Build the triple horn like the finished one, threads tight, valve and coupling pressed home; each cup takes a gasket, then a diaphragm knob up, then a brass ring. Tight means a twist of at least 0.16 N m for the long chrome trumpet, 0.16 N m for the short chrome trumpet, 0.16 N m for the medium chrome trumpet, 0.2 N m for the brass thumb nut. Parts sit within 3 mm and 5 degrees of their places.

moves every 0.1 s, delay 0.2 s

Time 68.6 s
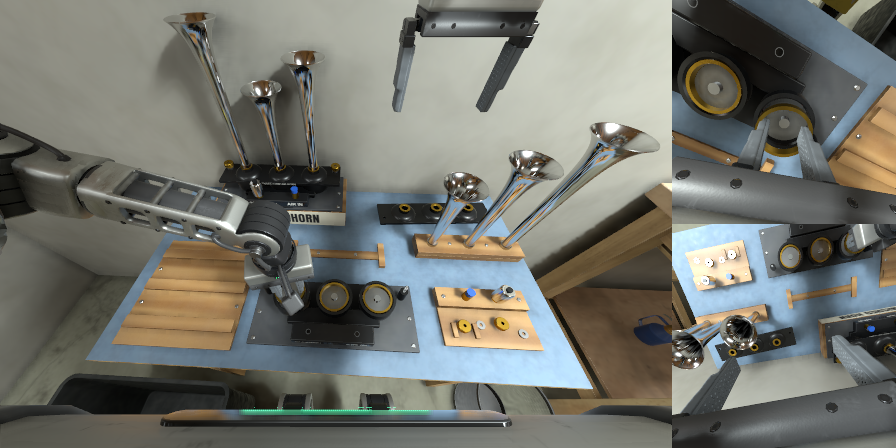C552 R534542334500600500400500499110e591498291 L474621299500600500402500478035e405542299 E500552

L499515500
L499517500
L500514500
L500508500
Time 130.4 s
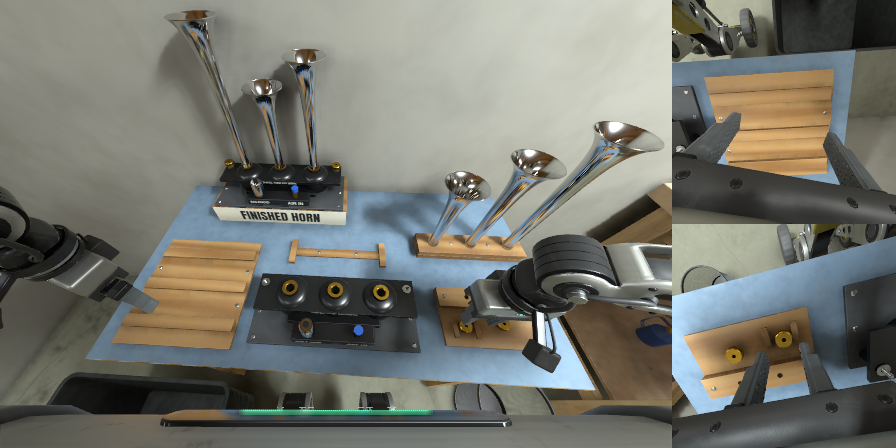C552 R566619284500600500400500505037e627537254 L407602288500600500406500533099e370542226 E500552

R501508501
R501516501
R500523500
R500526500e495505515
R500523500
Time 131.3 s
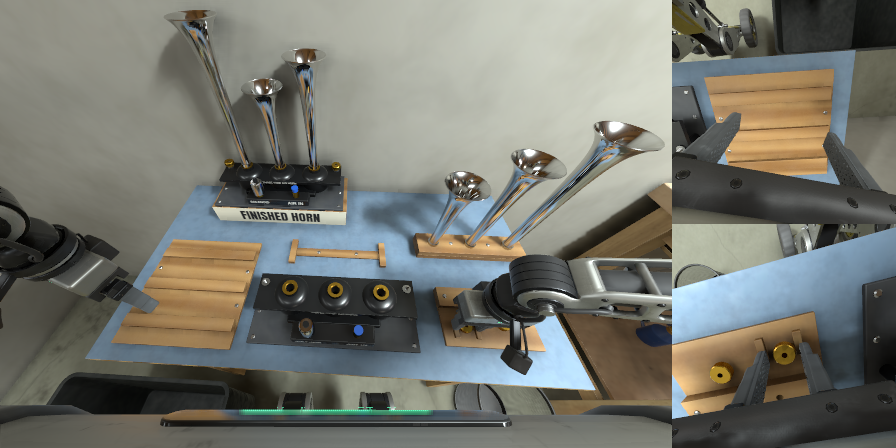C552 R567631284500600500400500505037e624540260 L407602288500600500406500533099e370542226 E500552

hold
R500500500500500500475
hold
hold
hold
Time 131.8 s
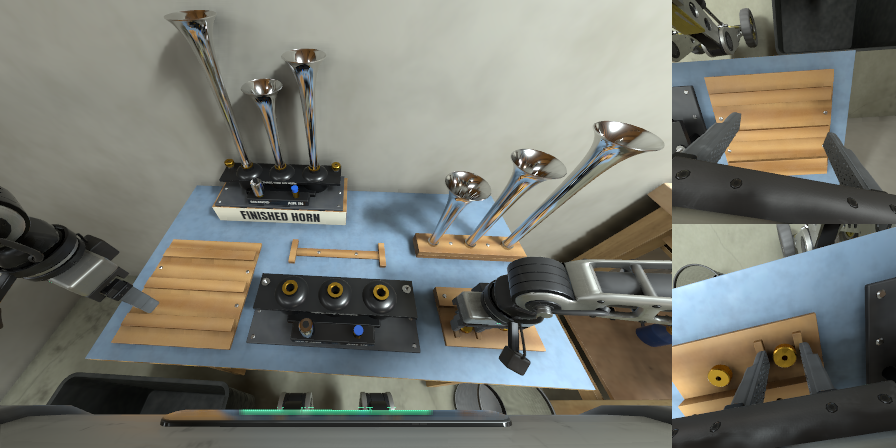C552 R567632284500600500400500505025e624541260 L407602288500600500406500533099e370542226 E500552

R500498500
R499488500
R496476501
R482467504500501500500
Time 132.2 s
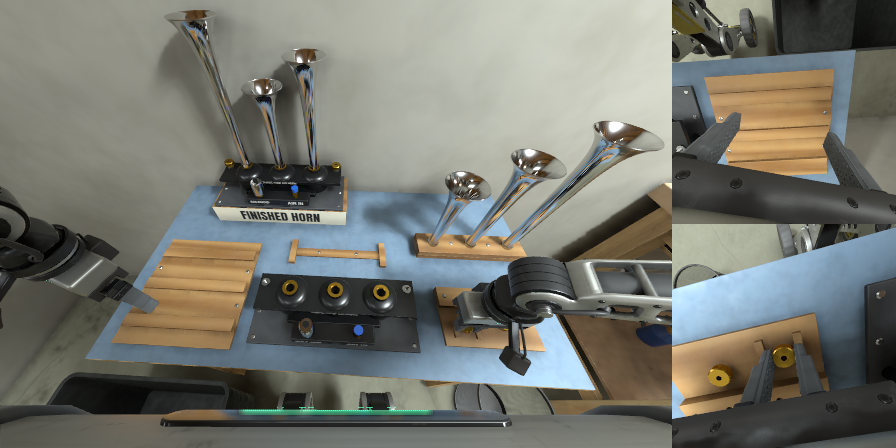C552 R567631284500600500400500505025e624541260 L407602288500600500406500533099e370542226 E500552

R465464508500502500500
R451469511500502500500
R443477511499503500500
R439482511499503500500e452500568
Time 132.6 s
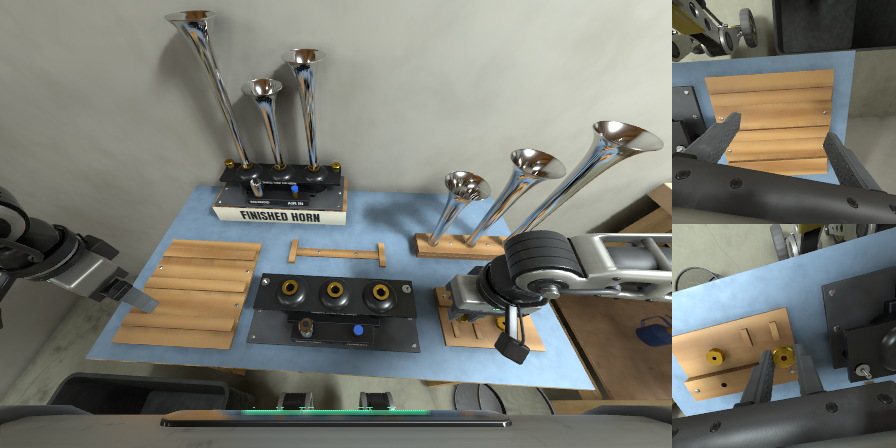C552 R557618286500600501400500507025e623538264 L407602288500600500406500533099e370542226 E500552

R439485511500502500500e445500561
R438488512e442501552
R437492512e440504543
R437494513e438503535
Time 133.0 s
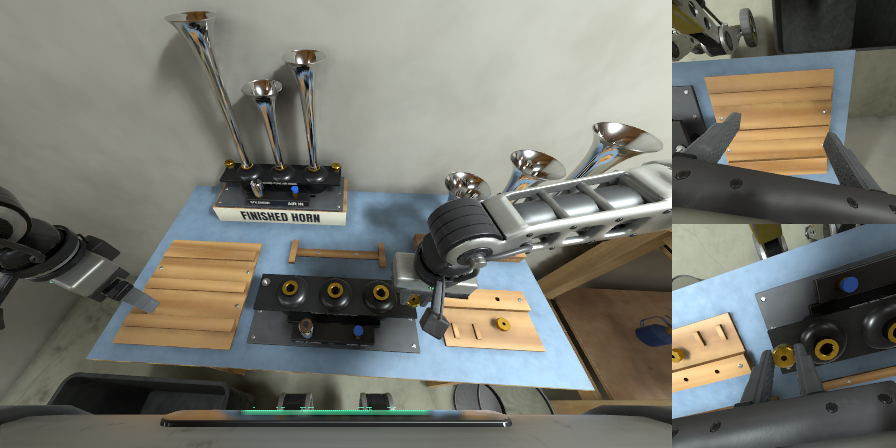C552 R531611291501600500401501510025e604539291 L407603288500600500406500533099e370542227 E500552

R437496513
R437497513500499501500
R437499512500498501500
R436500512
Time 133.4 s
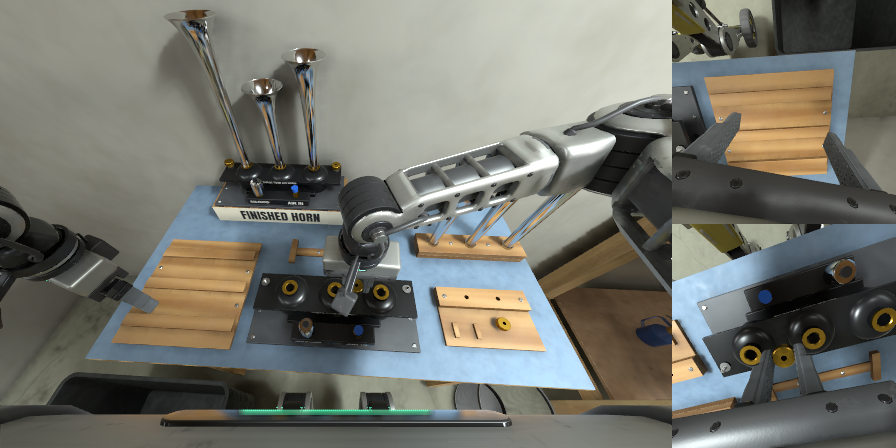C552 R504608296501600500401501510025e578540307 L407602288500600500406500533099e370542226 E500552

R437502513501498500500
R438502513501497500500
R442503512501497501500
R453502510
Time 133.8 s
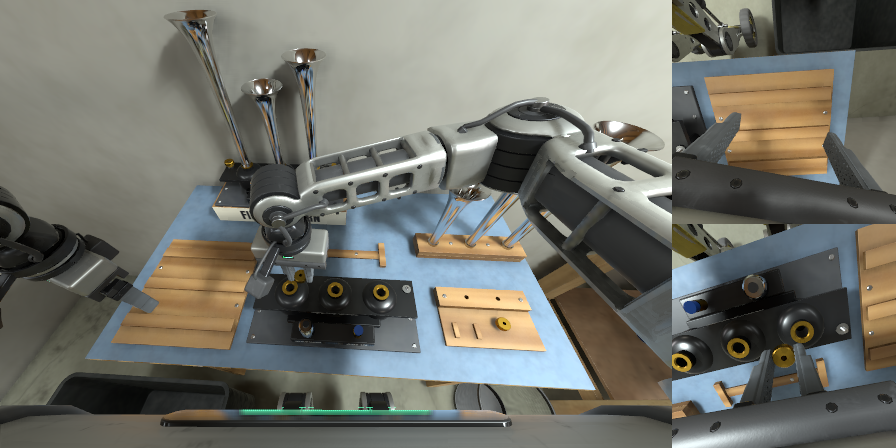C552 R478608301501600500400501508025e551542310 L407602288500600500406500533099e370542226 E500552

R467502508501498501500
R483502505
R495501503
hold
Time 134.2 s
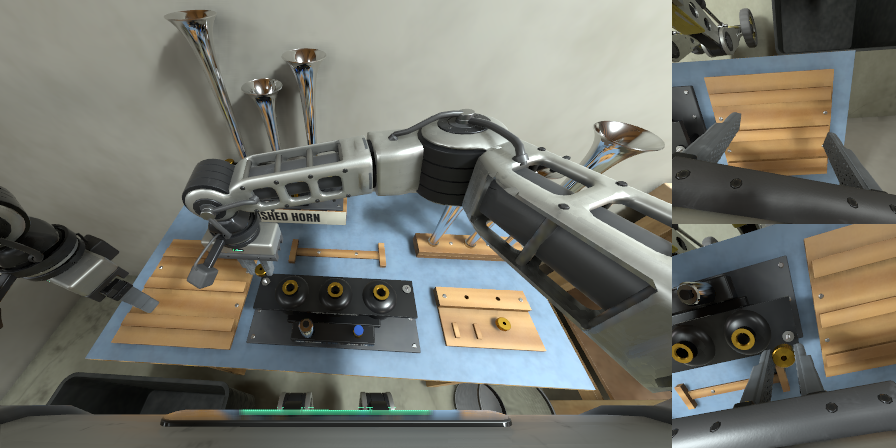C552 R460609304500600500400500505025e532543307 L407602288500600500406500533099e370542226 E500552

hold
R500500500
hold
R500505500
R500515499
R499520498
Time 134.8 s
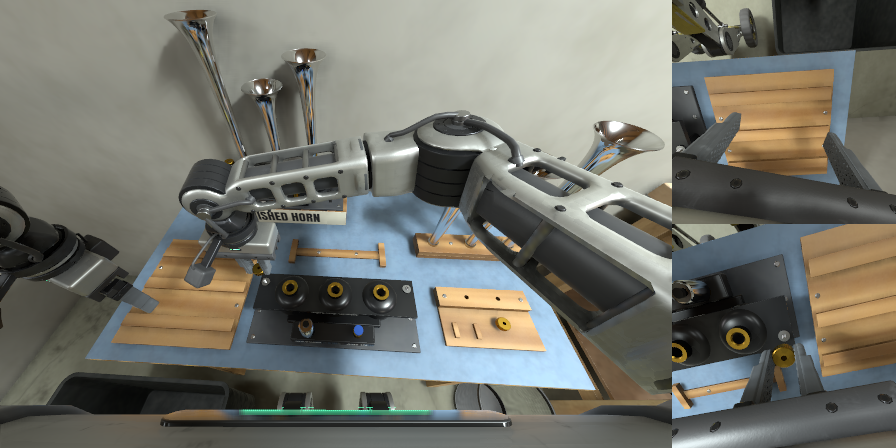C552 R459609305500600500400500505025e530544306 L407602288500600500406500533099e370542226 E500552

R499518499
R500515500
R501514500
R500510500
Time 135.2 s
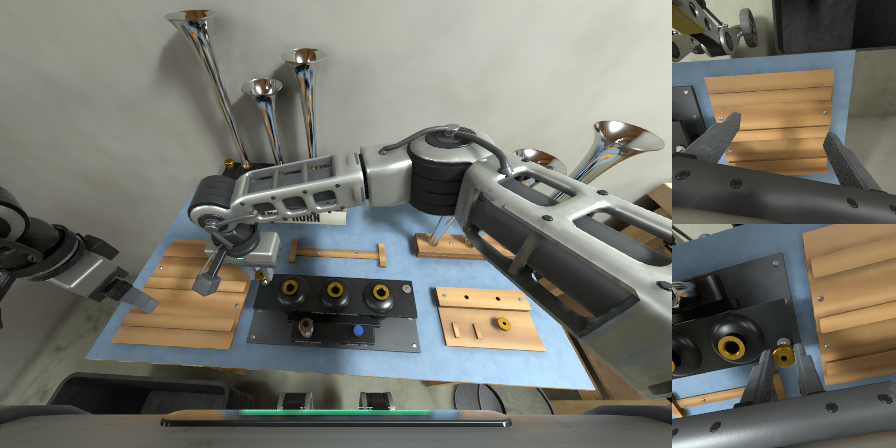C552 R459615304500600500400500505025e530547305 L407602288500600500406500533099e370542226 E500552

R500504500
hold
hold
R500502500500500500510
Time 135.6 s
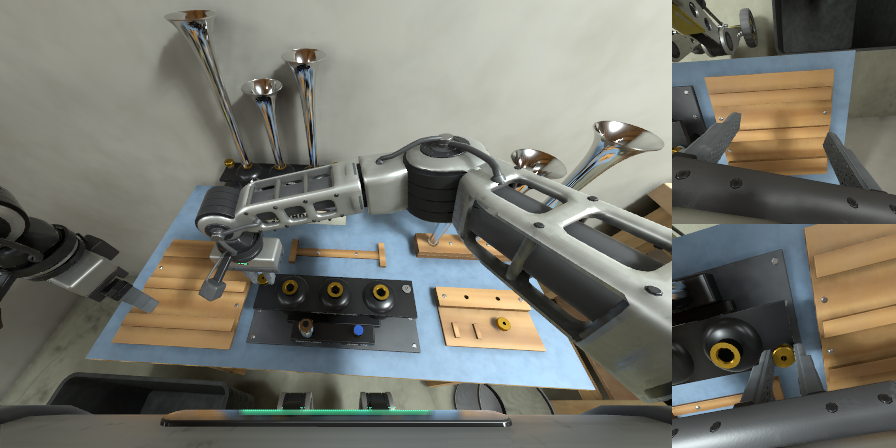C551 R459619304500600500400500505025e529549305 L407602288500600500406500533099e370542226 E500552

R500502500500500500508
hold
hold
R501493500
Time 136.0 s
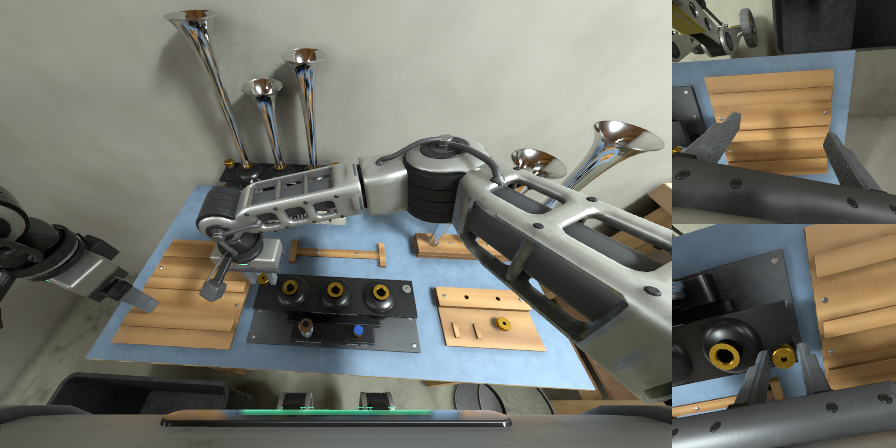C552 R459620304500600500400500505033e529549305 L407602288500600500406500533099e370542226 E500552

R501481500
R514475499
R537479495
R556486492
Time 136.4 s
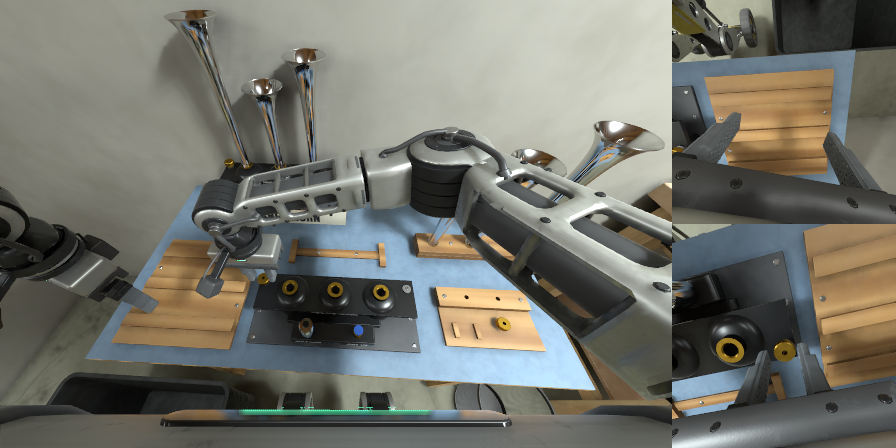C552 R460615304500600500400500505033e530547305 L407602288500600500406500533099e370542226 E500552

R563490490
R565492490499500499503
R565495490
R566498490
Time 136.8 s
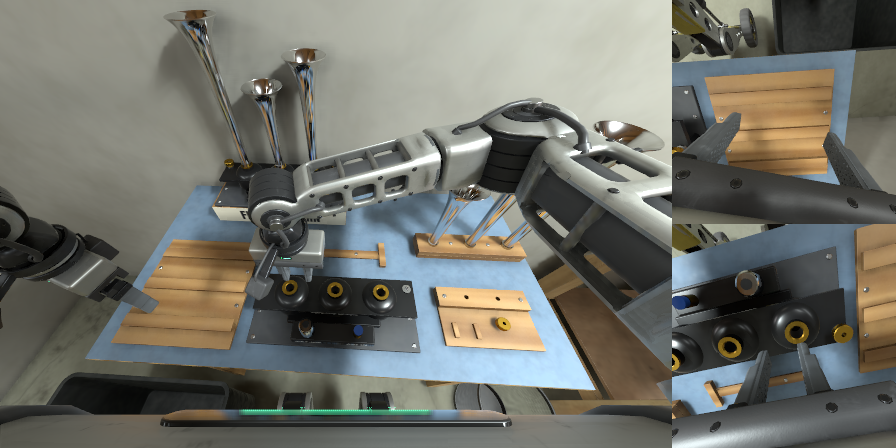C552 R482609301499600501400499505033e550542310 L407602288500600500406500533099e370542226 E500552

R566501489
R566503489
R566505489
R565506489
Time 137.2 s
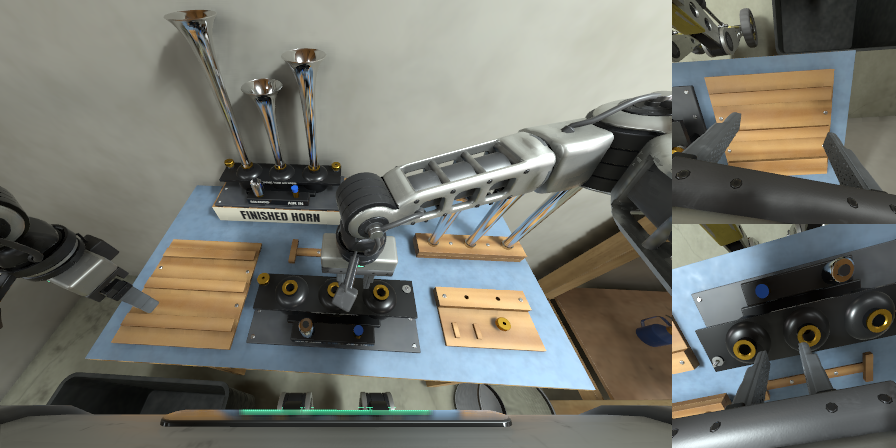C552 R510608297500600500400500505036e577539307 L407602288500600500406500533099e370542226 E500552

R565507490
R565508490
R565509489
R564510489
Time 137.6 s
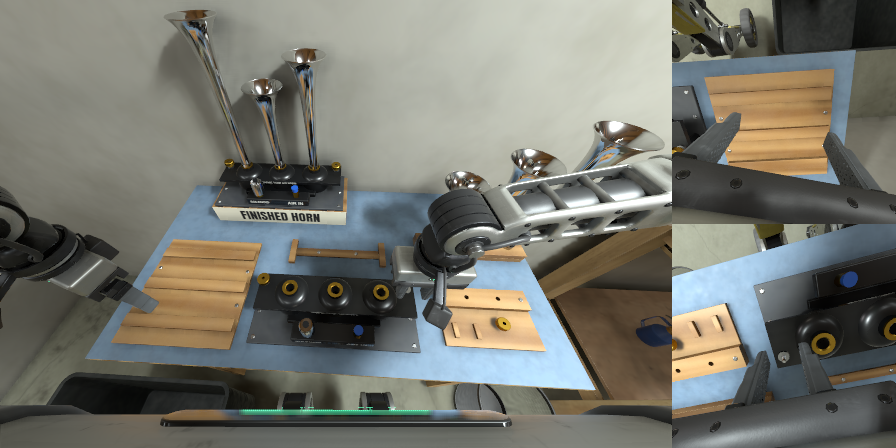C552 R538611293500600500400500505036e604538291 L407602288500600500406500533099e370542226 E500552

R564510489
R564510490500500500500
R563510490
R555509491
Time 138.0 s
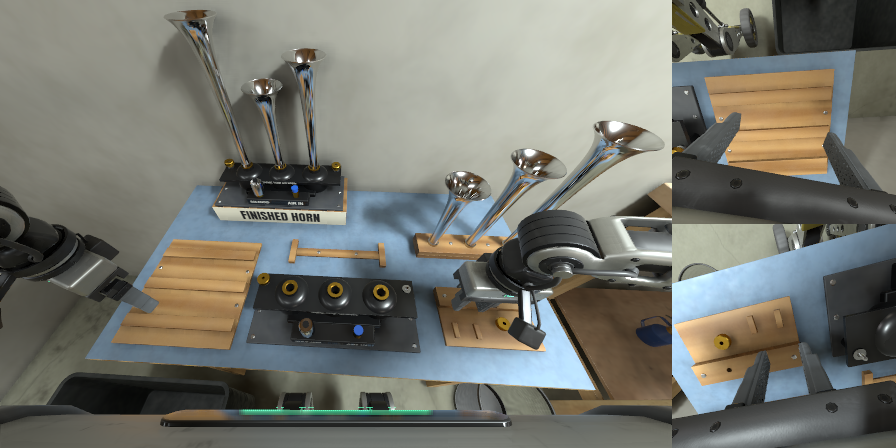C552 R565615288500600500400500505036e624537261 L407602288500600500406500533099e370542226 E500552

R542507493
R526505496
R511502499
hold
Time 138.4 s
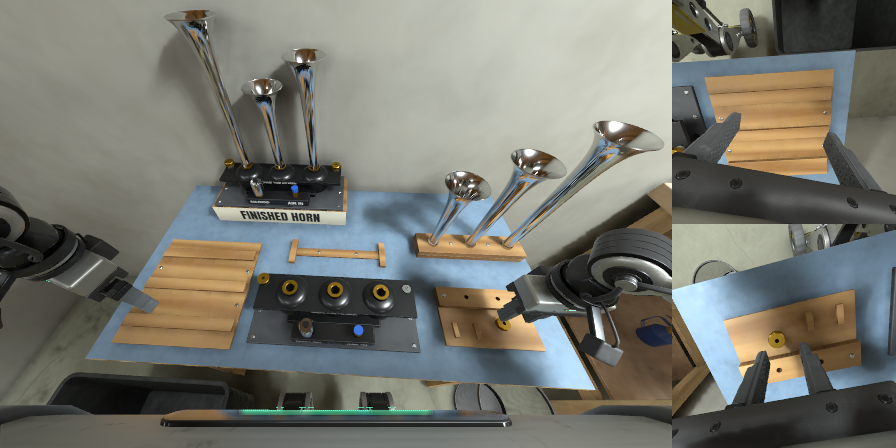C552 R586618285500600500400500505036e629535236 L407602288500600500406500533099e370542226 E500552

hold
R500508501
R500517501
R500524501
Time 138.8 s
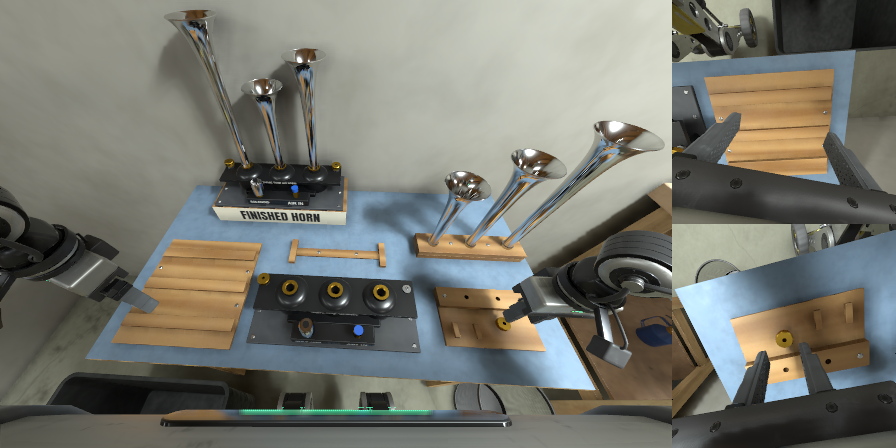C552 R587619285500600500400500505036e629535233 L407602288500600500406500533099e370542226 E500552

R500527501
R500523501
R500516500
R500508500
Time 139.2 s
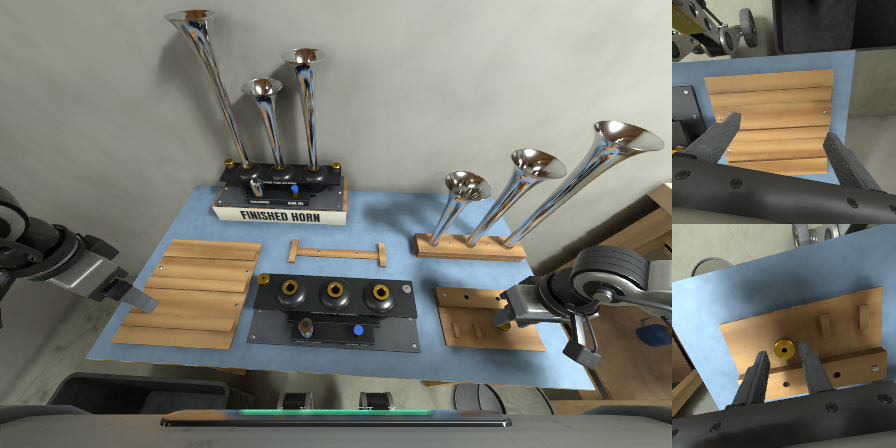C552 R587629286500600500400500505036e629536239 L407602288500600500406500533099e370542226 E500552

hold
hold
hold
R500500500500500500476
hold
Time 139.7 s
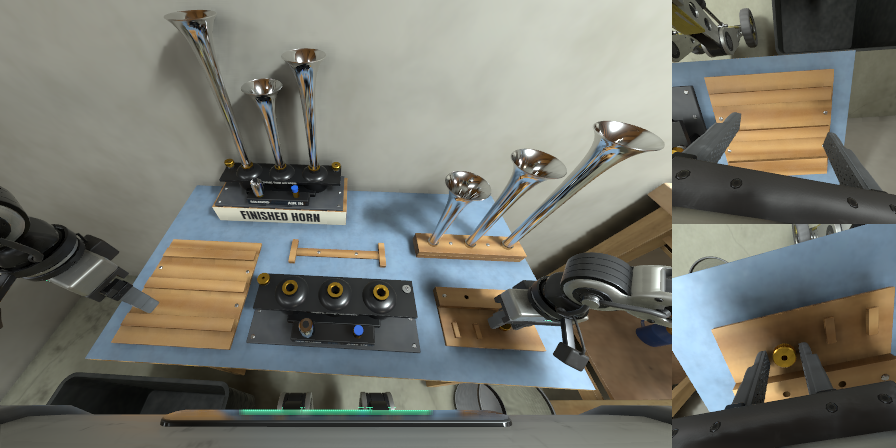C552 R587632286500600500400500505036e628537242 L407602288500600500406500533099e370542226 E500552

hold
hold
R499494500500499500500 L502500501500494500494
R497485501500498500500 L507501502500482500500e497488508
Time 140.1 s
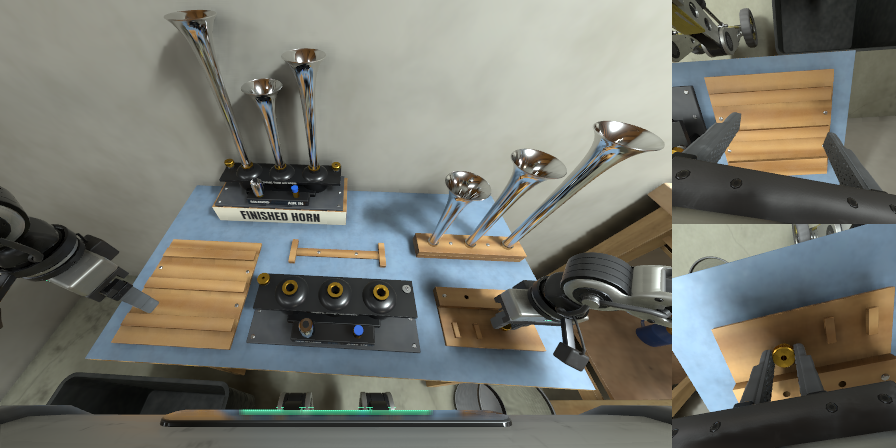C552 R587632286500600500400500505025e628537242 L407602288500600500406500533099e370542226 E500552

R486478505500491500500 L512501503500468500491e497483516
R467478511500478500500 L517502504500457500500e497484522
R452480515500468500500e495501546 L519502506500450500491
R447481517500463500500 L520503507500446499500
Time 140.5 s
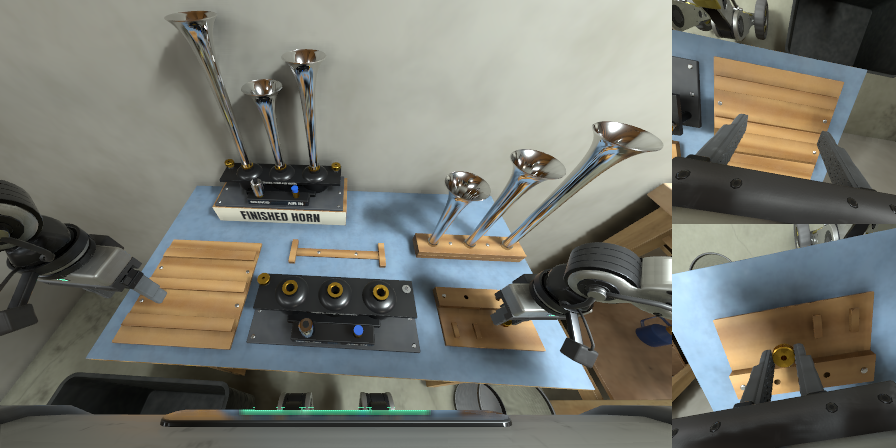C551 R583626287500600500400500495025e628536241 L410603289500600500400500500084e369539230 E500552

R447480517500462500500 L520502507501445499493
R445481516499463500500 L521502506500445500500
R446481516500464500500 L521502506500445500493
R447482516500464500500 L520503506500445500500
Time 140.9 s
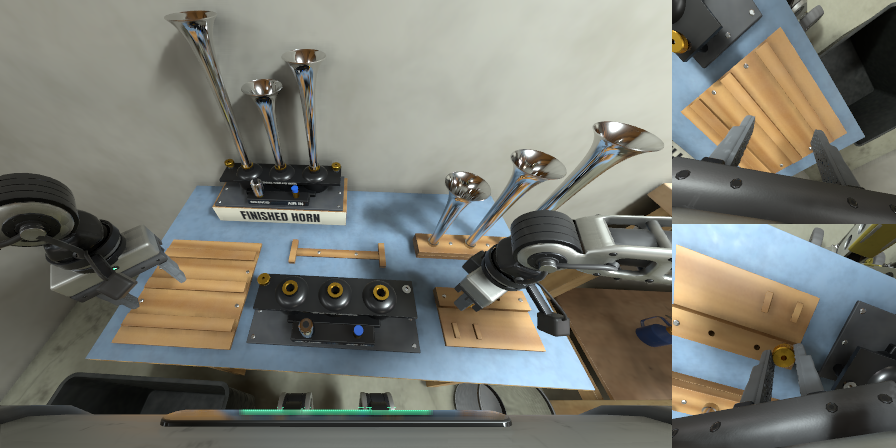C552 R561617294500600500417500444025e624536263 L419604292500600500428500430068e369534240 E500552

R454484514500469501500e465490546 L520503506500445500494
R465488511500476501500 L520502506500445499500
R479493507500485501500 L520502506501445499494
R491497502500494500500 L520502506500445500500
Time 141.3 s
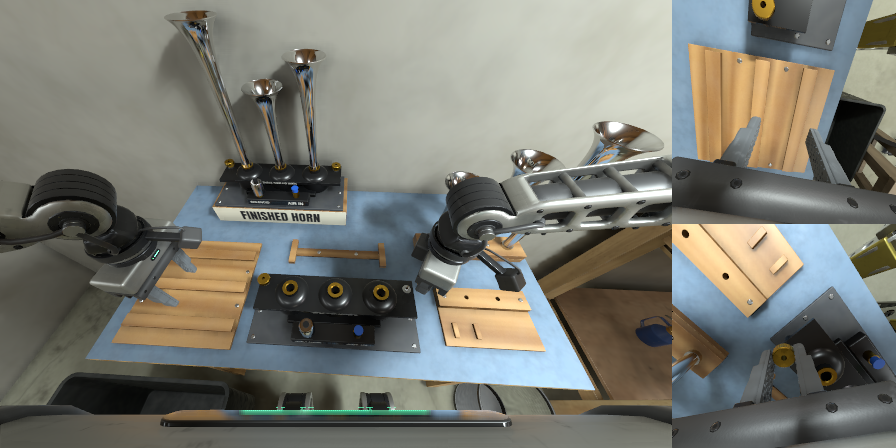C552 R540610300500600500452500412025e609534287 L428605294500600500500500400055e371531253 E500552

L521502506500445500496e510496527
L521502506500445500500e512497527
L520502506500445500497e511499524
L520502506500445500500e511500523
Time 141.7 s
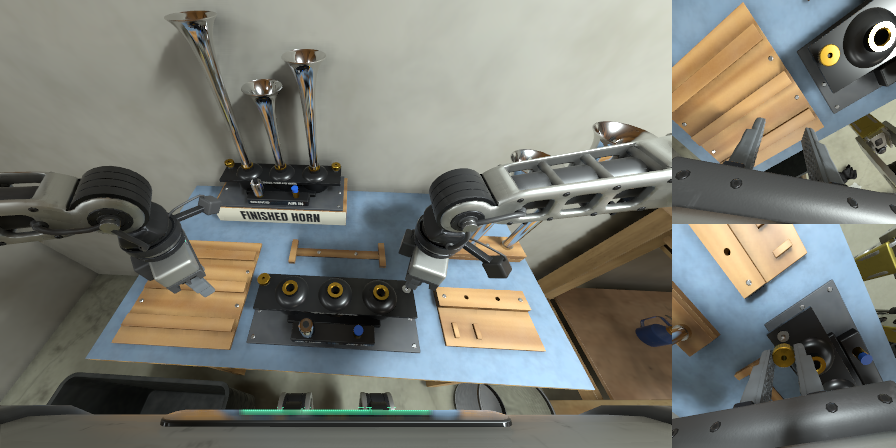C552 R536609301500600500461500408025e604532292 L436606297500600500571500430045e374531264 E500552

L520502507500445500497e513502523
L521503506500446500500e514502523
L521503506500446500500
L520502506500445500500
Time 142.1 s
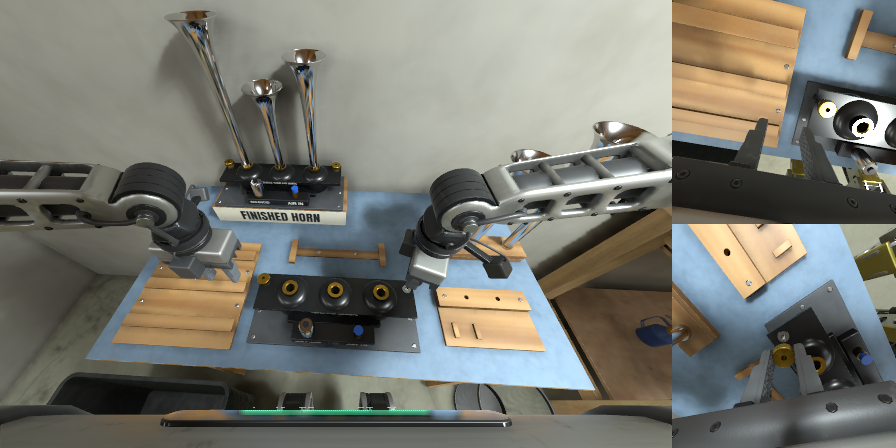C552 R536609301500600500460500408025e604532292 L445607300500600500600500502039e379531274 E500552

L520502506500445500500
L520502506500446500500e515505518
L518502506500452500497e514502516
L514501504500461500500
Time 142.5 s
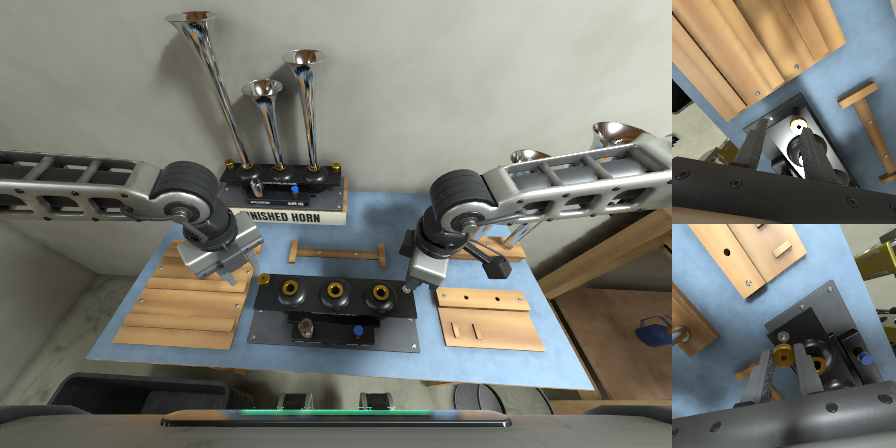C552 R536609301500600500460500408025e604532292 L454608302500600500569500573039e386533283 E500552

L509501503500474500500
L504500501500488499500
L501500500
hold
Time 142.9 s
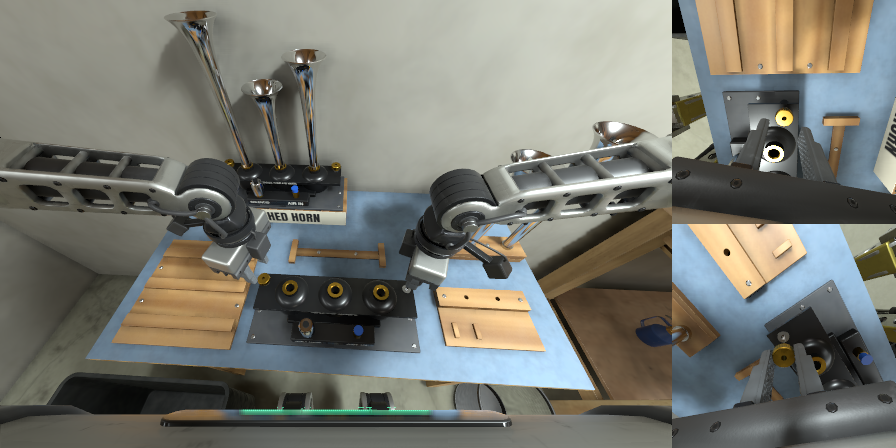C552 R536609301500600500460500408025e604532292 L459608304500600500526500596036e391534289 E500552

hold
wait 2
R500509501 L500507500
R501518501 L500515500
R501520500 L500520500
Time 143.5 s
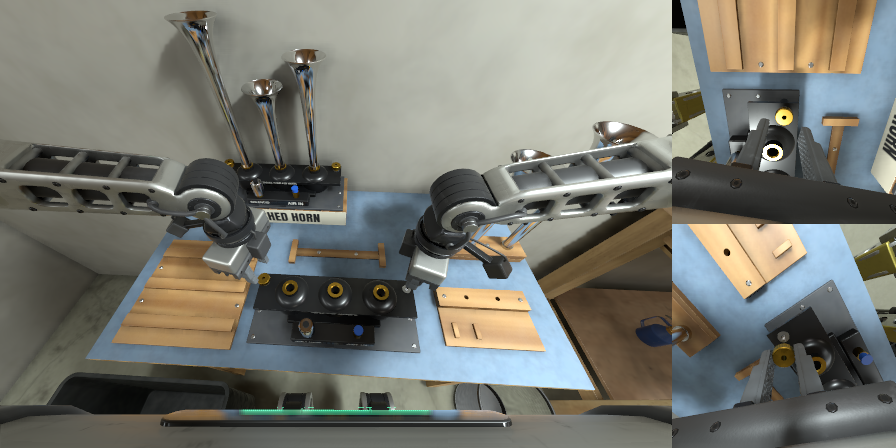C552 R536609301500600500460500408025e604532292 L459609304501600500526500597036e391535288 E500552

R500516500 L500520500
R500514500 L500518500501500501500
R500512500 L500514500
R500508500 L500507500500500500500
